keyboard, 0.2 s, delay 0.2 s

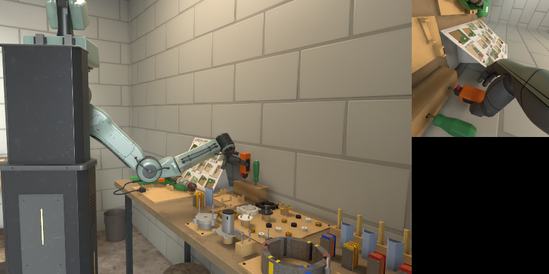R 177 260 1444, 74 47 48, -55 0 84, 63, tips 19 15 149, 30 97 150, 8 97 150, -13 48 80. Base. Camera 431, 0 9 100, 100 -1 0

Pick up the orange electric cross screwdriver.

> d8 f1 w5 x1
